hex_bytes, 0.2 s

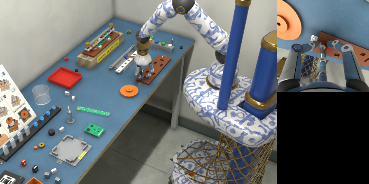R 27 1235 1613, 1 100 2, 61 -2 79, 27, tips 0 -22 146, 18 11 147, -19 11 146. Base. Camera 1275, 0 64 77, 100 0 0

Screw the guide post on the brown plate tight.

8038007FB8017F228DCE8800800800800800800800800800800800800
